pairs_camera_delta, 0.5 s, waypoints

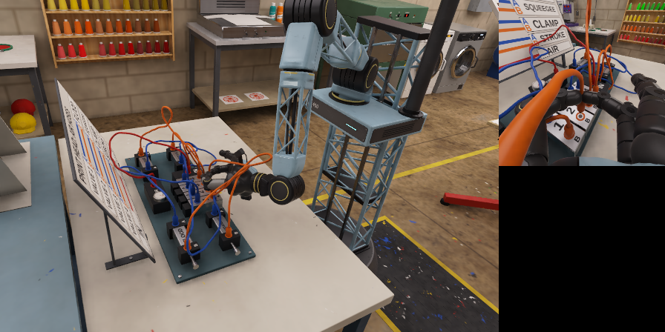R -131 24 1109, -84 -13 52, 53 -41 74, 0, tips 0 -12 158, 30 95 176, 0 8 160, -30 94 176. Base. Camera 746, 8 -84 -54

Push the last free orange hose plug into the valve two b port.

position x=-4 y=+12 z=+9 rotation rx=+0.2 ry=+0.5 rz=-0.4 thumb thumb_x=+0 thumb_y=+11 thumb_z=-7 index index_x=+0 index_y=+1 index_z=+0 middle middle_x=+0 middle_y=-19 middle_z=-13 ring ring_x=+0 ring_y=+1 ring_z=+0 | base forward=+0 left=+0 turn_left=+0.0
